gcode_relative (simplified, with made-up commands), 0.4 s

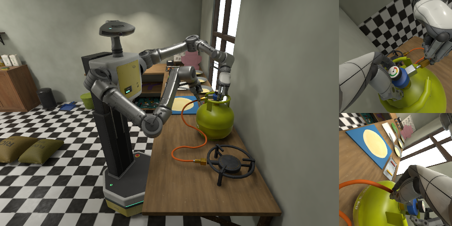R 550 128 279, 40 11 -91, -27 96 0, 0, tips 17 39 135, 18 61 137, 7 48 68, -11 46 61. L 665 178 294, -10 -3 -99, -31 95 1, 63, tips 12 -11 134, 25 -90 135, 7 -90 135, -11 -43 71. Base. Camera 816 -849 732, -38 79 -49, 90 43 -3

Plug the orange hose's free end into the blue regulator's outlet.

T1 G91 G1 X-0.9 Y-1.1 Z0.2 A0.0 B0.0 C0.0 S0.1
T2 G91 G1 X-0.6 Y-0.3 Z0.4 A0.0 B0.0 C0.0 S63.2
